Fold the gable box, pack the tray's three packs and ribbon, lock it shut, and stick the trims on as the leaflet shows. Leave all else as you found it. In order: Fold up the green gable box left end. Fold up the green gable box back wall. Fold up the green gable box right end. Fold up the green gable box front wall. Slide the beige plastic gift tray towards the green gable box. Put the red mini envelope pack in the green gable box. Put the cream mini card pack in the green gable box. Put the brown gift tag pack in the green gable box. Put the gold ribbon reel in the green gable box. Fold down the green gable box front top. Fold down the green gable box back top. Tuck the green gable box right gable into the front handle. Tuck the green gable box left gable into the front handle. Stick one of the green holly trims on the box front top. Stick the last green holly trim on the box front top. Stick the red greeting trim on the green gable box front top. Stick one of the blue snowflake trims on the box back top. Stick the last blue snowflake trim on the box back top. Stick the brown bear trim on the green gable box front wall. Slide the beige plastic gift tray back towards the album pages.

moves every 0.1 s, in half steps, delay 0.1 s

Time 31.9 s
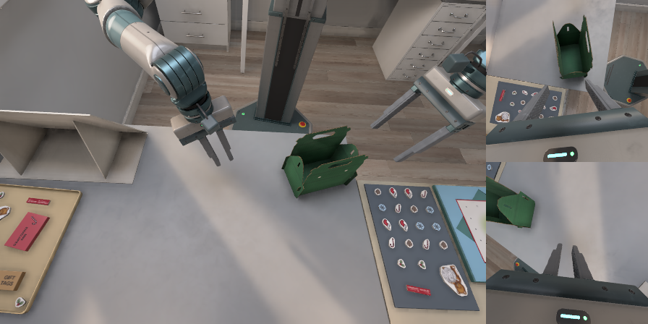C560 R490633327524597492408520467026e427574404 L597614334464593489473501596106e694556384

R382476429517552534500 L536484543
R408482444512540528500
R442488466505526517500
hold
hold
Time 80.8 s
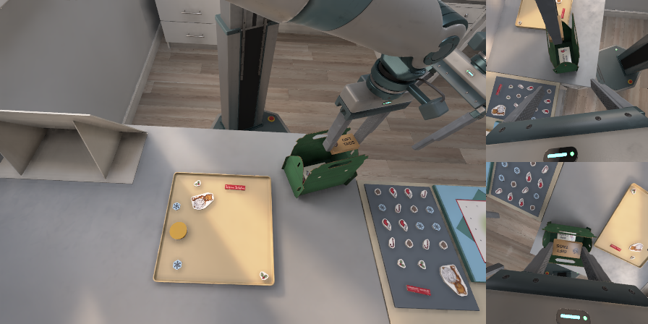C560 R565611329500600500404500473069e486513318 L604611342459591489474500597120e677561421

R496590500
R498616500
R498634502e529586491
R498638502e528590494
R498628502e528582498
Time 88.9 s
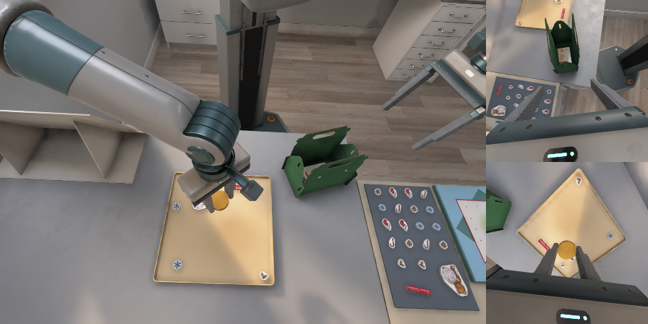C560 R494629300500600499421500439045e419532331 L604611342459591489474500597120e677561421

R621408552502522500500e585450461
R625416554502522500500
R631426557502522500500
R636446561500522500500
R642464562500522500500e633472462
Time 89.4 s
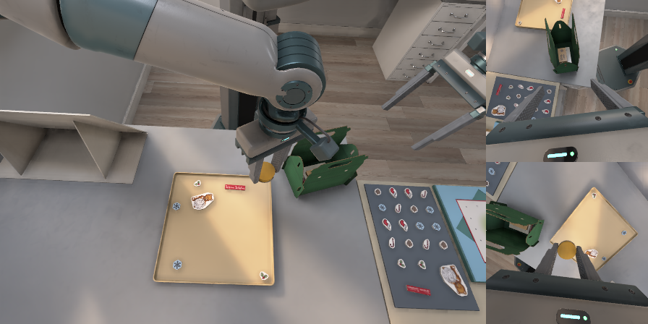C560 R523611312500600500411500454045e441521322 L604611342459591489474500597120e677561421

R644484564500522498500e644480468
R646498564500522498500e648490473
R644508564500522498500e651498481
R636510561500520500500e650502489
R617510552500516500500
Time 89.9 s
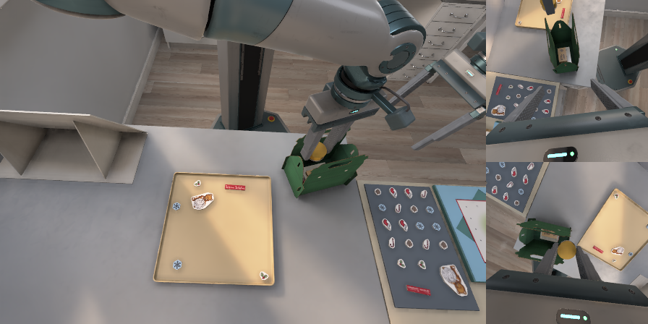C560 R550610323500600500406500467045e465518317 L604611342459591489474500597120e677561421

R592506542500512498500
R556504525500508498500
hold
hold
R498498502
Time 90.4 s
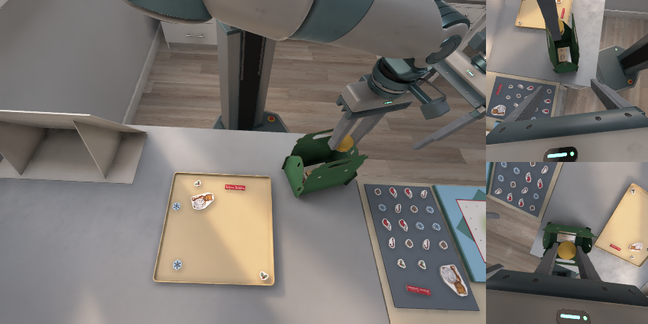C560 R565611329499600500403499474045e485519317 L604611342459591489474500597120e677561421

R498498502500500498500
R498498502
R498512502
R496534500
R496566500
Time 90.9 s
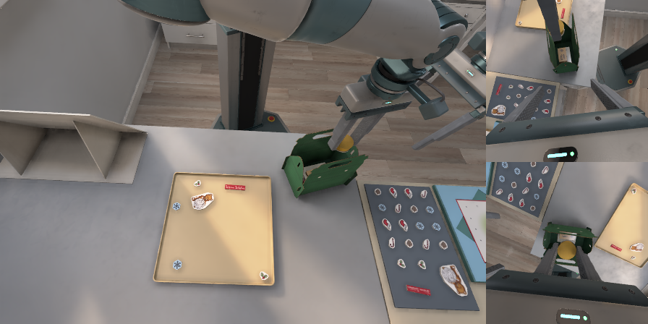C560 R565612329500600500403500474045e485519316 L604611342459591489474500597120e677561421

R496594500
R498616502
R498628502e524580496
R498626502e524580498
R498612502e522572500 Le498500496
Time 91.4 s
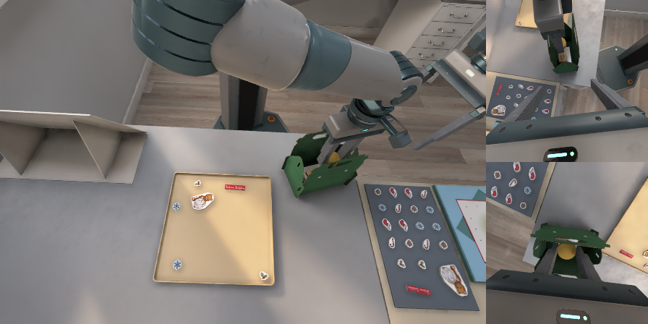C560 R565634329500600500403500474045e487531315 L604611342459591489474500597120e677561421

R498592502e518562502
R498568502
R498544502
hold
R498508500500500500510
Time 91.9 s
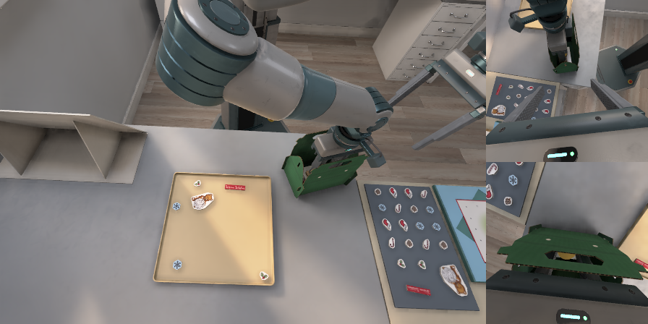C560 R565650329500600500403500474045e491543315 L604611342459591489474500597120e677561421

hold
R498498500
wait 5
R496498502
hold
R496498500
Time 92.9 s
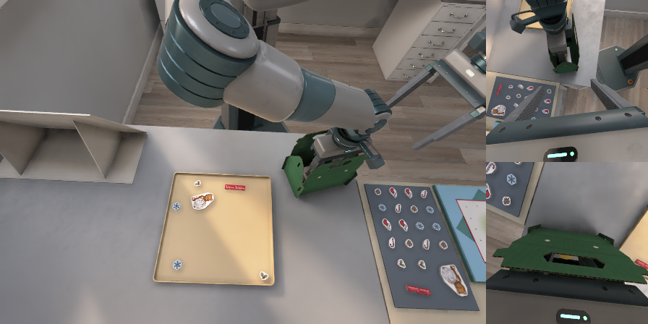C560 R565651329500600500403500474055e491543316 L604611342459591489474500597120e677561421

hold
hold
R498498502
hold
R498484502
R498458502
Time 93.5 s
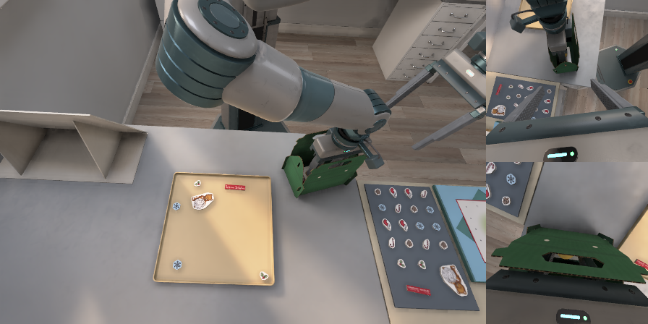C560 R564651329500600500403500474055e490543315 L604611342459591489474500597120e677561421

R498422500
R496386500
R496362500e478414500
R496346500e478404504
R478350498e460410505
